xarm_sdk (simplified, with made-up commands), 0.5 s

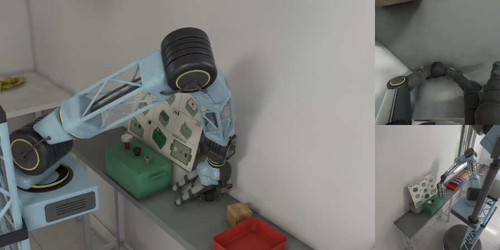R 619 -37 26, 12 32 -94, -95 32 -1, 31, tips 0 -29 176, 30 125 157, 0 26 178, -30 125 157. Camera -201 -1145 929, 49 76 -42, 85 -53 3
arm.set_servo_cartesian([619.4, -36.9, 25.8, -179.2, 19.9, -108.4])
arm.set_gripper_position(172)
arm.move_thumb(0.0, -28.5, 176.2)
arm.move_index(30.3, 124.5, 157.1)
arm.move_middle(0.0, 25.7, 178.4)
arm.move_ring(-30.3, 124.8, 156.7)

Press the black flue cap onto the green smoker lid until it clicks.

arm.set_servo_cartesian([617.6, -37.7, 38.7, -179.2, 19.9, -108.4])
arm.set_gripper_position(65)
arm.move_thumb(0.0, 6.9, 159.4)
arm.move_index(30.3, 111.8, 167.2)
arm.move_middle(0.0, -26.1, 148.4)
arm.move_ring(-30.3, 111.5, 167.3)
